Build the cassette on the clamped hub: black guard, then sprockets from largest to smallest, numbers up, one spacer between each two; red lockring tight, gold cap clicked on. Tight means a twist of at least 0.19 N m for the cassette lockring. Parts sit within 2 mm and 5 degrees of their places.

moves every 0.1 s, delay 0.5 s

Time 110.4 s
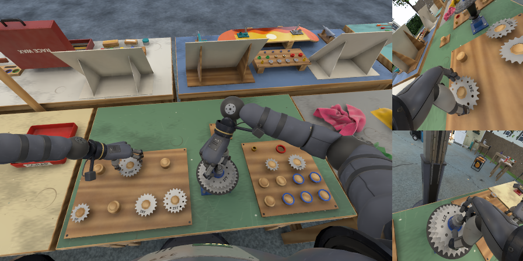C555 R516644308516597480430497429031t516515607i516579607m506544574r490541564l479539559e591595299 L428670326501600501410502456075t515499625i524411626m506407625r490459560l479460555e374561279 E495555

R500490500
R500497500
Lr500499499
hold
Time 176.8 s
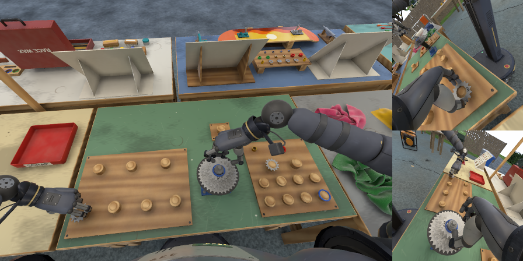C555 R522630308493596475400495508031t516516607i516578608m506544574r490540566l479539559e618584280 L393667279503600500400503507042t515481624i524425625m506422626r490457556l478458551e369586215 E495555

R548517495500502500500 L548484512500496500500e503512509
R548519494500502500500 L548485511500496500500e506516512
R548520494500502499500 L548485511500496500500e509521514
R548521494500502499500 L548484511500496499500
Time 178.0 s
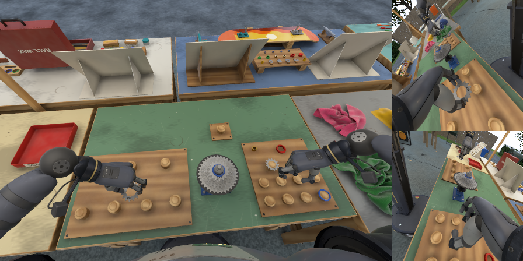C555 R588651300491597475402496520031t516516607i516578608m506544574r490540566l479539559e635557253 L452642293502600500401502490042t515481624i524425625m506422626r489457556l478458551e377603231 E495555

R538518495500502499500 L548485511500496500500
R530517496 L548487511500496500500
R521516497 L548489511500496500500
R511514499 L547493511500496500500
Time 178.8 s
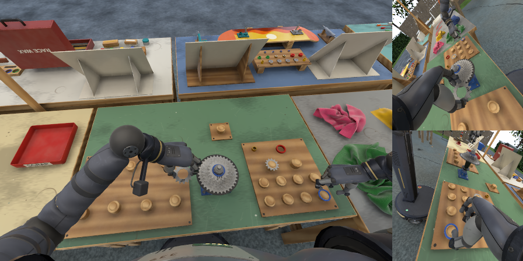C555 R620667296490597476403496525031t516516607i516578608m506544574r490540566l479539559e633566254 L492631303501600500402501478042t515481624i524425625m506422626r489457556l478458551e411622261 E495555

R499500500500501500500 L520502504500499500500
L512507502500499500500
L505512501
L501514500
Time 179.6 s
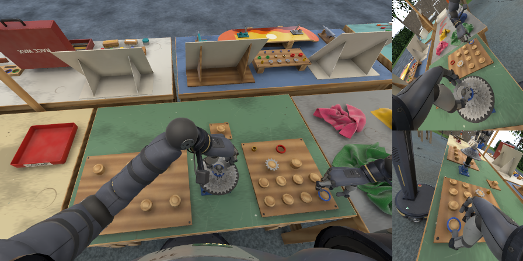C555 R621670296490597476403496525031t516516607i516578608m506544574r490540566l479539559e632569255 L516633308501600500404501472042t515481624i524425625m506422626r489457556l478458551e432624269 E495555

hold
R500505499e499502504 L500501500
R500511499 L500502500500501500500
R500513501 L500503500
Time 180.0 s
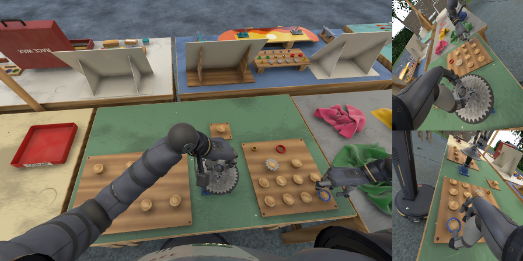C555 R621670296490597476403496525031t516516607i516578608m506544574r490540566l479539559e633569255 L516636308501600500404501472042t515481624i524425625m506422626r489457556l478458551e432624268 E495555

R500513500499499500500 L500504500
R500511500 L500505500
R501507501500500499500t501503500i501496500 L500504500
R500503500t501505500i501495500 L500503499
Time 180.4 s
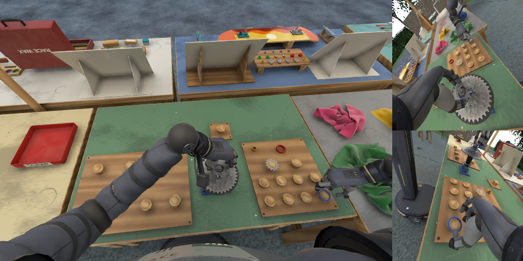C555 R621673296490597476403496525031t516516607i516578608m506544574r490540566l479539559e632570256 L516636308501600500404501473042t515481624i524425625m506422626r489457556l478458551e432624268 E495555

L499503499
Rt500504500i500496500 L499503500
Rt500500499i500498499
Rt500502498i500496498m500500498r500500499l500500499 L500501500t501488498i499505499m500508498
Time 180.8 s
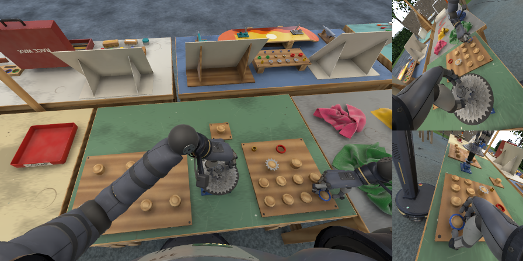C555 R621678296491596475403497525029t516516607i516578608m506544574r490540566l479539559e630575258 L516638308501600500404501473042t515481624i524425625m506422626r489457556l478458551e431625267 E495555

Rt500502499m500500497r500500498l500501498 L500502500m500507498
R500499500t500504499i501496499m500500497r500500497 Lt501492499i500503500m500505499r500501502l501501501
Rt500504499i501495499m500500497r500500497l501501497 Lt500499500i500499500m500501500r500501503l501502505
R500498501t500505499i501494499m500500497r500500497 Lt500505500i500496500m500499500r501502508l500501505
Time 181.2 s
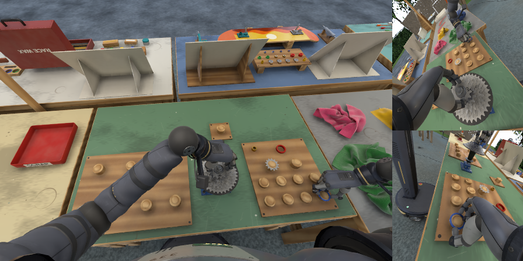C555 R621678296491596475403497525024t516520607i516574608m506544574r490540566l479539559e630575258 L516639308501600500404501473042t515481624i524425625m506422626r489457556l478458551e431625266 E495555

Rt500503500i501495499m500500497r500500497l501501498 L500499500m500498500l500501503
Rt500503499m500500497r500500497l500500498 L500495500t500505500i500497500l500500502
Rm500500497l500500498 L500490500t500502500r500500502l500500502
Rm500500497r500501498l500500498 L500485500r500500502
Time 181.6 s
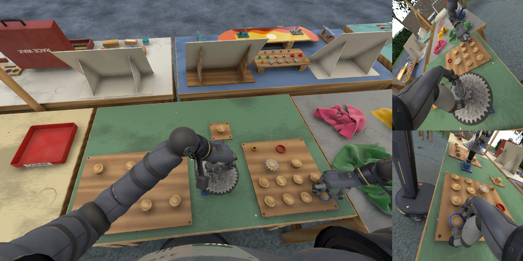C555 R621677296491596475403497525024t517520606i517573608m506544570r490540562l479540556e630575257 L516640308501600500404501473043t515481624i524424625m506422626r490458559l479460554e431625266 E495555

L500482500l500500502
L499484500l501501502
Ri500496498m500501499r499501499l500501499 L499487500
R500499500
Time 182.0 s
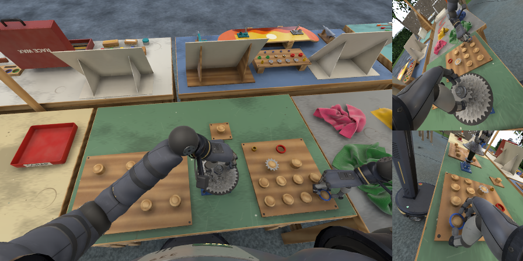C555 R621677296491596475403497525024t517520607i517573608m506544567r490540559l479540554e630575257 L516638308501600500404501473050t515486624i524421625m506420626r490459565l478460557e432625267 E495555

L500498499
hold
hold
R500493500 L491498500t500504500i500496500m500496500
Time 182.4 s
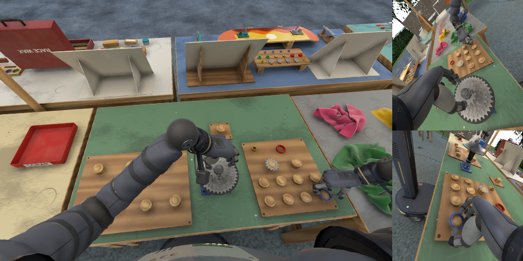C555 R621677296491596475403497525024t517520607i517573608m506544564r490541558l478541552e630575257 L516630308501600500404501473051t515486624i524421625m506420626r490459566l479461560e433623270 E495555

R499485500r500501500 L480497500500499500500t500505500i500495500
R494475500t499502499i500497499m500500501l501500501 L468497500500498500500t500504500e473498494
R486469501500499500500m500499502r500500501l501499501 L460496500500497500500
R472471503500498500500m500499503r500499502l500499502 L455495500500497500500
R459477504500498500500 L453495500500498501500
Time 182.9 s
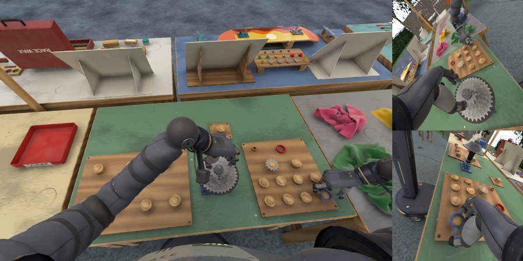C555 R621676296491596475403497525024t517520607i517573608m506545564r490542557l478541552e631574257 L515630308501600500404501473052t515487624i524419625m506419626r490459566l479461560e432623270 E495555

R454481505500498501500 L453495500500498501500
R453481506500498501500m500500501r500500501 L455495500499497501500
R453481506500498500500 L459495500499497501500
R454481505500498500500 L464496500
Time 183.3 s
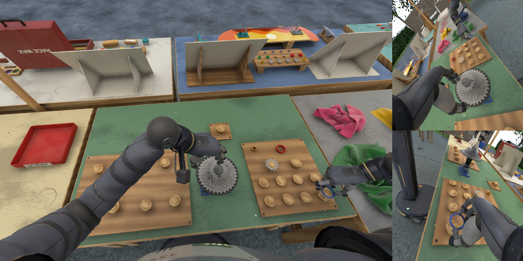C555 R617666297492597476403498524024t516520607i516573608m506544565r490542558l479541553e634563254 L501629308501600500405501470059t515491624i524416625m506416626r490459566l479461560e419622265 E495555

R454481505500498501500 L470497500500499501500
R453481505500498501500 L477497500500498501500
R453482505499498501500 L484498501
R454482506500498501500 L489499500
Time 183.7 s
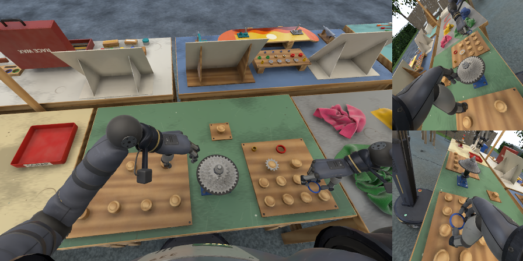C555 R597657299492597475402497520024t516520607i516573608m506544567r490541560l478540554e634558253 L481626308501600500406501466059t515491624i524416625m506416625r490459566l479461560e404619258 E495555

R454482506500498500500
R454481505500498500500 L499500500
R453481505500498501500e492518519
R453482505500498501500e488520524
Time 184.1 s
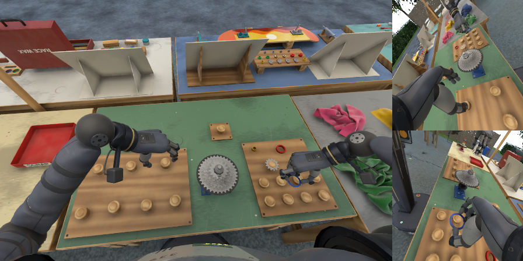C555 R576648301493596475401497517024t516520607i516573608m506544568r490541560l478540554e634561255 L468625308500600500407500464059t515491624i524416625m506416625r490459566l479461560e396616254 E495555

R453485506500498500500e485523527
R453488505500498500500e482524529
R455491505500498501500
R460494504500498501500
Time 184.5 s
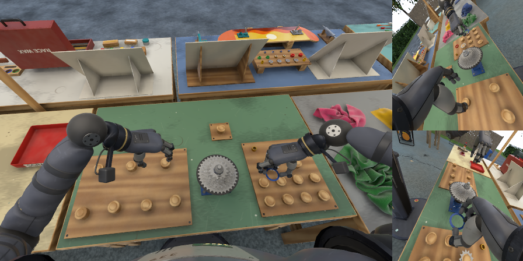C555 R555640304494596474401497514024t516520607i516573608m506544568r490541560l478540554e631569262 L466625308500600500407500464059t515491624i524416625m506416625r490459566l479461560e395616253 E495555

R466497504500498500500
R471500503
R478502502
R485505501
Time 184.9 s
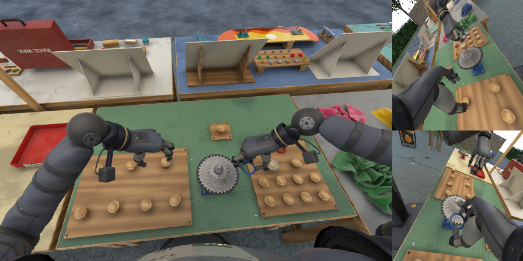C555 R532633306494596474401497510024t516520607i516574608m506544568r490541560l478540554e623579275 L466624308500600500407500464059t515491624i524416625m506416625r490459566l479461560e396616253 E495555

R492510501
R497515500
R499515499
R500512499
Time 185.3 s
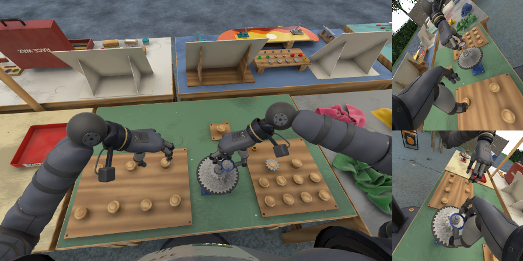C555 R520633307495596474400497508024t516520607i516574608m506544568r490541560l478541554e615586283 L466624308500600500407500464059t515491624i524416625m506416625r490459566l479461560e396616253 E495555

R500506500
R500502500
hold
hold
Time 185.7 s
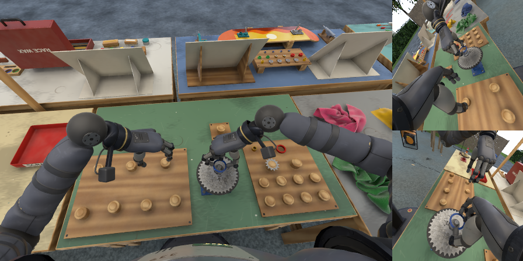C555 R516638308495596474400497508024t516520607i516574608m506544568r490541560l478540554e612589284 L466624308500600500407500464059t515491624i524416625m506416625r490459566l479461560e395616253 E495555

R501501501
R501502502
R500503501
R499505500
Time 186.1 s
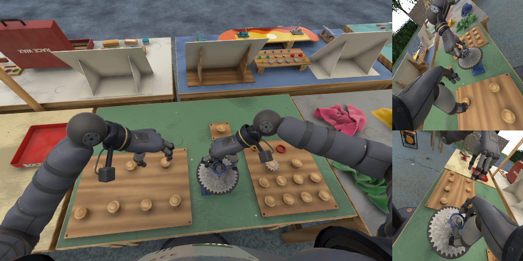C555 R516640308495596474400497508024t516520607i516574608m506544568r490541560l478540554e612590283 L466624308500600500407500464059t515491624i524416625m506416625r490459566l479461560e396616253 E495555

R500505500
R500504500
R500503500
hold
R500501500
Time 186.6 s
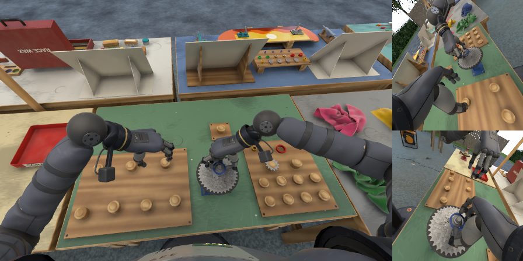C555 R516642308495596474400497508024t516520607i516574608m506544568r490541560l478540554e612590283 L466624308500600500407500464059t515491624i524416625m506416625r490459566l479461560e395616253 E495555

R500502499t500501500i501498500
Ri500499500
Rt500499500i500501500
Rt498498500i499502500
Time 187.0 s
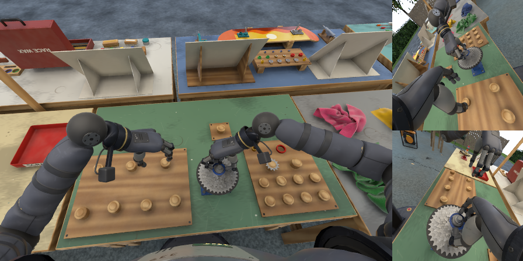C555 R516643308495596474400497508024t516520607i516574608m506544568r490541560l478541554e612591283 L466624308500600500407500464059t515491624i524416625m506416625r490459566l479461560e395616253 E495555

Rt499496500i499504500
Ri500504500m500500503r500500502l500500502
Ri500503500m500500505r500498503
Rt501499500m500500505r500498503
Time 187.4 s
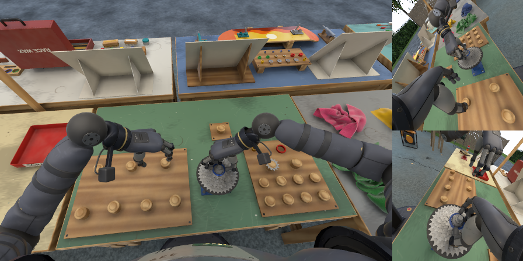C555 R516644308495596474400497508024t516520607i517574608m506544568r490541560l478541554e612591283 L466624308500600500407500464059t515491624i524416625m506416625r490459566l479461560e395616253 E495555

Rr500499503l500500502
Rm500500502
R500499500
R500493500r500501501l501500501
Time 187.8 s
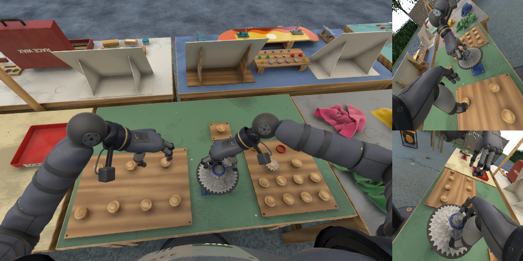C555 R516644308495596474400497508030t515516607i516578608m506544571r490541562l478540556e612591283 L466624308500600500407500464059t515491624i524416625m506416625r490459566l479461560e395616253 E495555

R500486500r500501501
R500479500
R500474500l500499501
R500476500
R500482500
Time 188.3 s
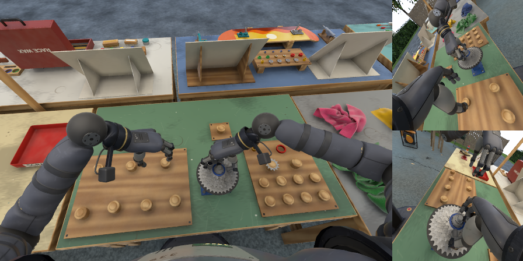C555 R517643308495596474400497508030t516516607i516578608m506544574r490540565l478540558e612590283 L466624308500600500407500464059t515491624i524416625m506416625r490459566l479461560e395616253 E495555

R500491500
R500497500
hold
hold
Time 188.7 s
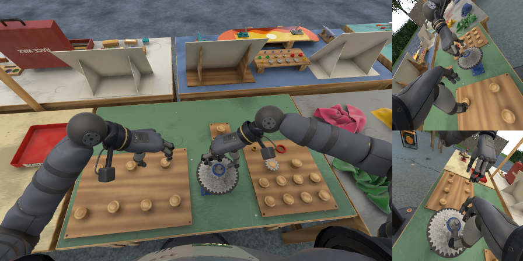C555 R517634308495596474400497508030t516516607i516579608m506544574r490540566l478540559e613587285 L466624308500600500407500464059t515491624i524416625m506416625r490459566l479461560e395616253 E495555

hold
Rt500498503i500503505m500500504
Rt503491512i501512514m499502521
Rt499482516i502522515m499522542
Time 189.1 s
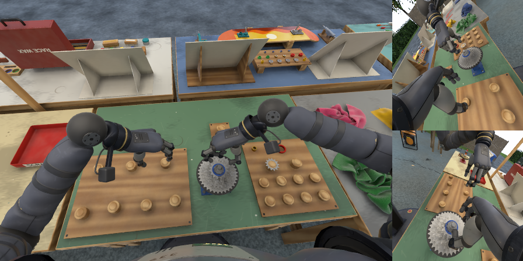C555 R517630308495596474400497508030t516516607i516579608m506544574r490540566l478539559e613586285 L466624308500600500407500464059t515491624i524416625m506416625r490459566l479461560e395616253 E495555

Rt498478511i504522508m500555543
Rt499482504i506509503m501552526
Ri504500501m501534506
Rt499496499i503501500m501516499
Rm500509500
hold
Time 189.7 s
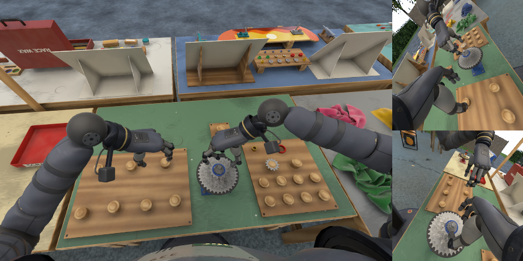C555 R517630308495596474400497508072t516498623i518602624m505567619r490540566l478539559e613586285 L466624308500600500407500464059t515491624i524416625m506416625r490459566l479461560e395616253 E495555

hold
hold
R510500503501499500500t500512502i500490501m500494500
R521500506502498500500t500518502i500484501m500488500
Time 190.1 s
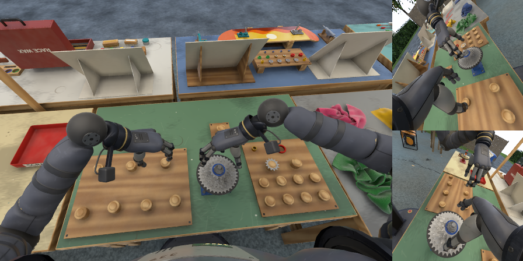C555 R517630308495596474400497508096t516488623i523604624m506604625r490540566l478539559e613586285 L466624308500600500407500464059t515491624i524416625m506416625r490459566l479461560e395616253 E495555

R531501509504497500500t500516501i500486501m500489500
R539502511505497500500t500512500i501488500m500489500e519481483
R544506512505497500500t500512500i501488500m500488500
R545510513505497500500t500507500i500490500m500488500
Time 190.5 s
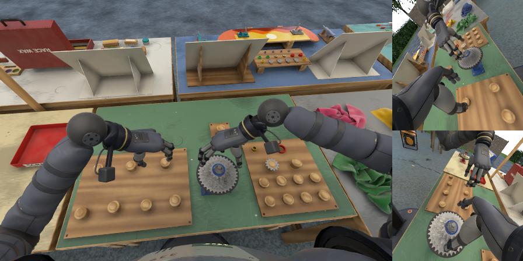C555 R518630309495597474400497507096t515490623i523602625m506605626r490540566l478539559e614585284 L466624308500600500407500464059t515491624i524416625m506416625r490459566l479461560e396616253 E495555

R544516513505497500500t500505500i500495500m500489500
R543521513505496500500i500499500m501500500l501500500
R541525512505496500500t501507499i500497499m500500499r500500498l501500499
R539527511506497500500t500499500i500499500m500498500r500500501l501500500
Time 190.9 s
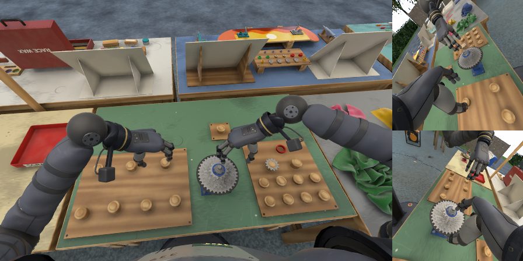C555 R537632315496598482400496502057t515512625i524581625m506587626r490540566l478539559e622579277 L466624308500600500407500464059t515491624i524416625m506416625r490459566l479461560e395616253 E495555

R538529510506497499500t500503500i500497500m500494500r500500499
R536529510505496499500t500498500i500501500m500498500r500500501
R533527509505497500500i500501500m500499500
R529524509505497500500t500499500
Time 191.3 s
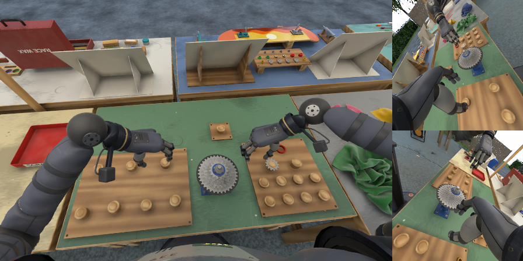C555 R554640320496599488400496497049t515516624i524578625m506583625r490540565l479539559e627575269 L466624308500600500407500464059t515491624i524416625m506416625r490459566l479461560e395616253 E495555

R522522507m500499500
R515520504502499499500
R507516502
R502511501
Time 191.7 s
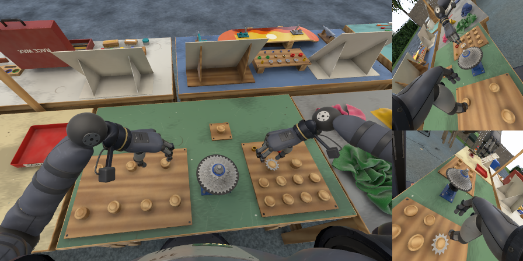C555 R570653325496600496400496492047t515516624i524577625m506578625r490540566l479539559e627577267 L466624308500600500407500464059t515491624i524416625m506416625r490459566l479461560e395616253 E495555

hold
hold
R500500499
hold
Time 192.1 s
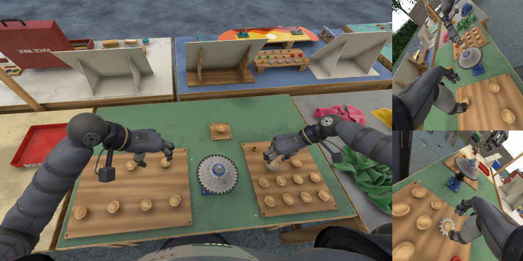C555 R577663327497600500401497490047t515516624i524577625m506578625r490540566l479539559e626580267 L466624308500600500407500464059t515491624i524416625m506416625r490459566l479461560e395616253 E495555

R500500500
hold
R500503500
R500508500e498502504
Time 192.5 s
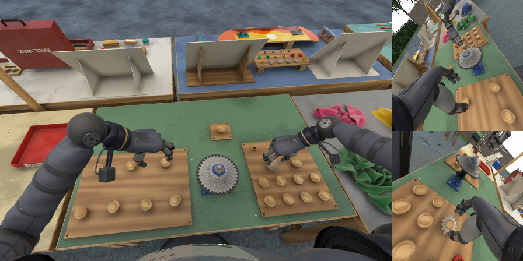C555 R577663327497600500401497490047t515516624i524577625m506578625r490540566l479539559e625581267 L466624308500600500407500464059t515491624i524416625m506416625r490459566l479461560e395616253 E495555

R500512501
R500513501
R501512501
R500509501
R500505500
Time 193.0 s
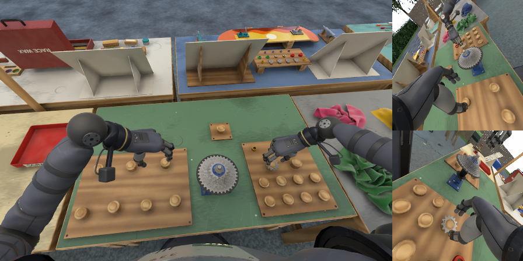C555 R578665327497600500401497490047t515516624i524577625m506578625r490540566l479539559e625581268 L466624308500600500407500464059t515491624i524416625m506416625r490459566l479461560e395616253 E495555

R500502499500500500500
hold
R500500500
Rt500508500i500492500m500492500
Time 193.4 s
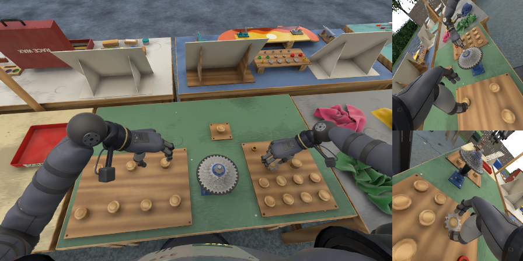C555 R578670327497600500401497490047t515516624i524577625m506578625r490540566l479539559e623584269 L466624308500600500407500464059t515491624i524416625m506416625r490459566l479461560e395616253 E495555

Rt500512500i500488500m500488500
Rt500501500i499500500m500500499
Rt500509498i499498499m500495498r500500499
Rt501508498m500496498r500500497l500500498
Rt501510498i500495499m500494499
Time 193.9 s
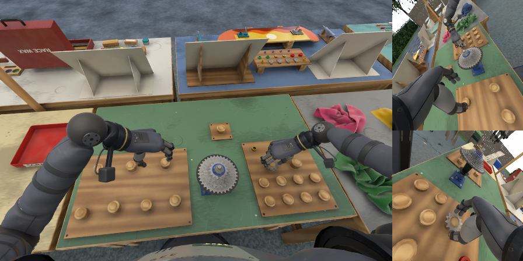C555 R578671327497600500401497490046t515516624i524577625m506577625r490540566l479539559e623585269 L466624308500600500407500464059t515491624i524416625m506416625r490459566l479461560e395616253 E495555

Rt501510498m500493498r500500497l500500497
Rt501511498i500495499m500492498r500500497
Rt501513498i499494499r500500497l500500498
R500501500t501514497m499491498r500500497l500501498
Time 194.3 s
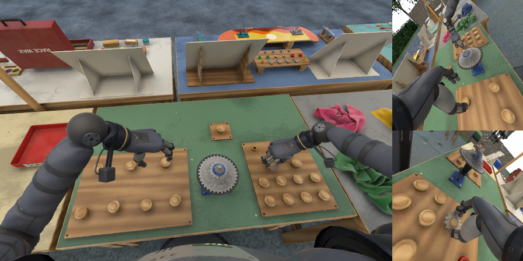C555 R578670328497600500401497490036t515522624i523572625m506574625r490540565l479539559e623584269 L466624308500600500407500464059t515491624i524416625m506416625r490459566l479461560e396616254 E495555

hold
R501500500t501516496i499493498m500490497r500501498l501501498
hold
R500500500r500501498l500501498
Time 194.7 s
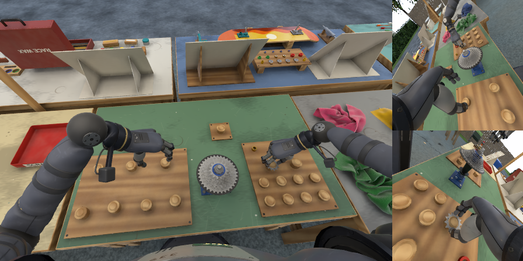C555 R578670328497600500401497490036t515522624i524571625m507574625r490540561l479540556e623584269 L466624308500600500407500464059t515491624i524416625m506416625r490459566l479461560e396616253 E495555

hold
hold
R500493500r499501499l500500499
R499484499
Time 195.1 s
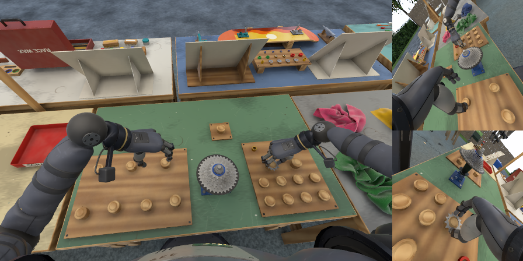C555 R578670327497600500401497490035t515522624i523571625m506574626r490541559l479541553e623584269 L466624308500600500407500464059t515491624i524416625m506416625r490459566l479461560e395616253 E495555

R493475498
R484470495499501500500t501507499i500497500m500495499r500501499
R472469492499502500500t500503500i500497500m500497500
R471477491500502500500t499491504i501501502m500501503r500498510l501497509
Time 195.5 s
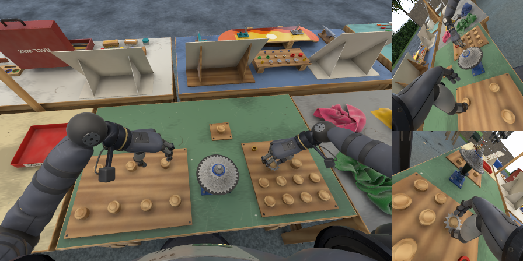C555 R578669327497600500401497490035t515522624i523571625m506574626r490541557l478542552e624584269 L466624308500600500407500464059t515491624i524416625m506416625r490459566l479461560e395616253 E495555

R484489495t499491503i501506502m500504502
Rt500500501i501501501m500500501r500499506l500499505
Rt500497500m500500501r500500502l500500501
R500500500500500500500i500498500
